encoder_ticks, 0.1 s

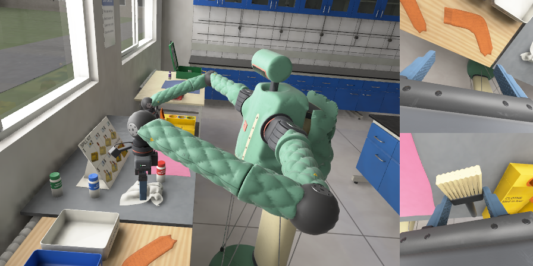R joints 101 84 -120 99 -93 91 8, 568 -714 126, -33 -11 -94, 14 -99 7, 59. L joints 109 71 -95 112 100 -99 42, 673 440 436, 1 0 -100, 0 -100 0, 110. Torso joints 762. Base. Camera 673 1207 978, -20 -89 -42, -98 19 8
3193,3000,687,3172,986,3083,2137,59,3294,2854,962,3324,3189,921,2524,110,762,0,0,2048

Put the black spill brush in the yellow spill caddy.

3230,3103,740,3237,914,3074,2142,49,3292,2852,961,3321,3188,921,2523,110,762,0,0,2048
